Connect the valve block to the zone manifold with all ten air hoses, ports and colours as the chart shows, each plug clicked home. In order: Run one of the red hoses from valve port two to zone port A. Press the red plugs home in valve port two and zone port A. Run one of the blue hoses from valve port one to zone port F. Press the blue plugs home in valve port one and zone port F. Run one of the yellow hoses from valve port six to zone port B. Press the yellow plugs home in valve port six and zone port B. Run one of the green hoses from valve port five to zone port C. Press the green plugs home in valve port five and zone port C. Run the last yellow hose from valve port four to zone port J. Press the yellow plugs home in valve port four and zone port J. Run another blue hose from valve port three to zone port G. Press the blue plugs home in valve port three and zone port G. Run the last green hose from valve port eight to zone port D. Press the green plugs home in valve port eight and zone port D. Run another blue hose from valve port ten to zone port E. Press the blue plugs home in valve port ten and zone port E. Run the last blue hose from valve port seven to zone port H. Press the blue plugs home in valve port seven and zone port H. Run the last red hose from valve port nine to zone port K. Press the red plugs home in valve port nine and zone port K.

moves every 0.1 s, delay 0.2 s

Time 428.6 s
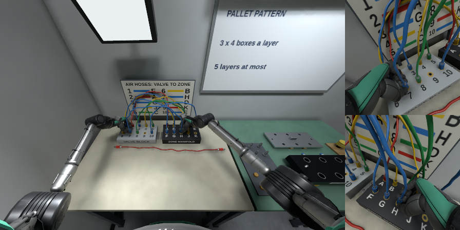C540 R516633373462592496491501600006t514534625i525556626m506555625r490543556l478542551e580586277 L434633373531595499490502400005t514464624i524442626m506445624r490457556l478458551e418592266 E500540

R500501502500500500500 L500501502500500500500
hold
L500502501
hold
R500500501500500500500 L500500501500500500500
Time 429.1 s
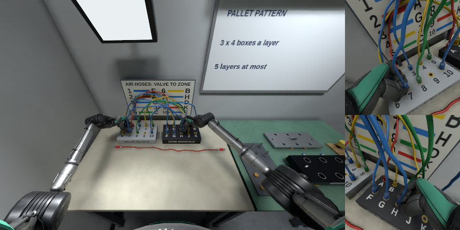C541 R516632373462593496491501600006t514533625i525555626m506554624r490543556l478542551e580585277 L434633373530595500490503401005t514465624i524442626m506446624r490457556l478458551e418592265 E500540

hold
Rt503518494
hold
hold
R500500501500500500500 L500500501500500500500
hold
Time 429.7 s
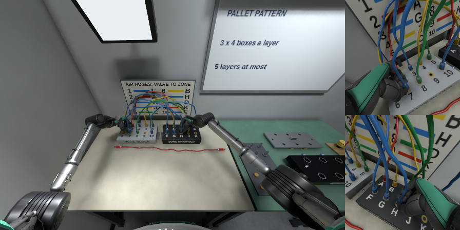C541 R516632373463593496491501600006t514533625i525555626m506554624r490543556l478542551e580585277 L434633373530595500490503401005t514465624i524442626m506446624r490457556l478458551e418592265 E500540

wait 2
Rt503517494 Lt503483494
Rt502510497i498496498m500500499r500499502l500500502 Lt502492497i499504498m500500499r500501503l501501502
Rt502501499i500505499m501506500r500498506l501498506 Lt501503500i500496499m500491500r500501504l501501503
Rt501497500i500508499m501510501r500498509l501498505 Lt501508501i500492500m500487501r500502508l500502505
Rt502496500i500508499m501510501r500499508 Lt501509501i500491500m500487502r500501506l500501504
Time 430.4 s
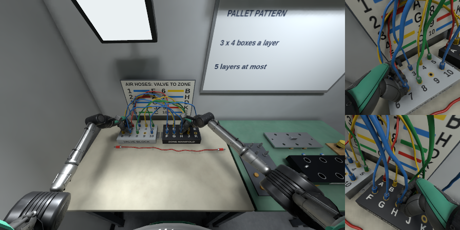C541 R516632373463593496491501600007t514533625i524556626m506554624r490542557l478542552e580585277 L434633373529596500490503401006t514465624i524441626m506446624r490458557l478459552e418592265 E500540

Rm500505501r500500507l500500502 Li500494500m500494501r500501505
Ri499502500l500500502 Lt500502500i500498500r500500505l500500502
Rr500501504 Lr500500505
Rt500501500r500501503l500500502 Lr500500506l500500502
Lr500498506l501501502
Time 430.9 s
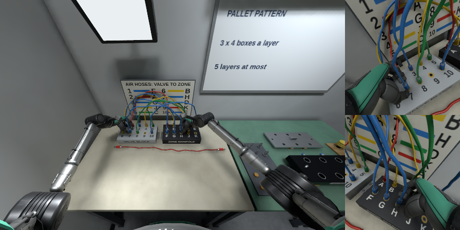C541 R516632373463593496491500600020t515529624i524565625m506564625r490539566l478540558e580585277 L434632373530596500490504401026t515474625i524433626m506433626r490461565l478460557e418592265 E500540

R500503500499500499500r500501502 L500503500499500500500
R500505498498500496500r500501501l501499501 L501506499497500501500r499497503
R500504497498501494500 L501505498496499503500r499498502
R499499499499501491500 L501499500497499505500
R498495500500500490500r500501499 L501494501498500505500r500499501
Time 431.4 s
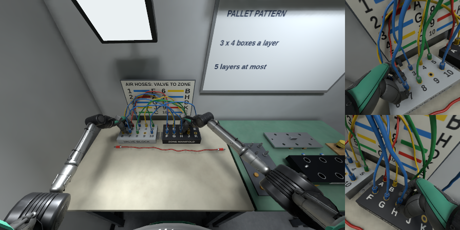C540 R516632372466594496491501600019t515530624i523564625m506564625r490540568l479539560e579585278 L434633372528596499491502400025t515473624i524433626m506433625r490460569l479461560e418592265 E500540

R498493501501500491500 L502492503498500505500r500499500
R499493501501500493500 L501493503499500505500
Rr499500499 L501495502r500499499
hold
R500500500r500499499 Lr500499499
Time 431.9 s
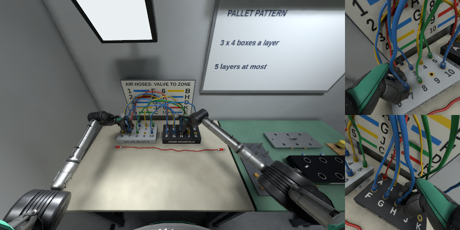C541 R516630372480598497492502600019t515530624i523564625m506564625r490541567l479539560e578584280 L435630372519598497492499400025t515473624i524433626m506433625r490459569l479461560e418591266 E500540

Lr500500499
Rt500505500i500497500m500495500 Lt500495500i500505500m500505500r500501498
Ri500496500 Li500506500
Rt500505500m500495500 Lt500495500i500506500m500506500
Rt499500500i500496500m500495500 Lt500495500i500506500m500506500
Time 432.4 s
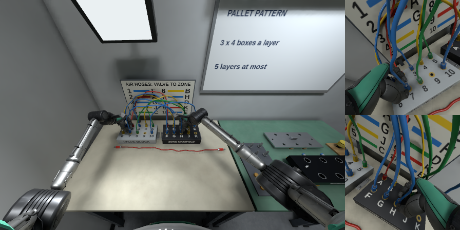C541 R516630372480598497492502600012t515533625i523561625m506560625r490540566l479539560e578584280 L435630372519598497492499400017t515469624i524438626m506437626r490460566l479461559e418591266 E500540

Ri500496501m500495500 Lt500496500i500506500m500506500
Rm500495500 Lt500495500i500506500m500506500
Ri500495500m500500499 Lt500497500i500507500m500506500
Ri500493499 Lt500500499i500501499m500506499
Lm500506500
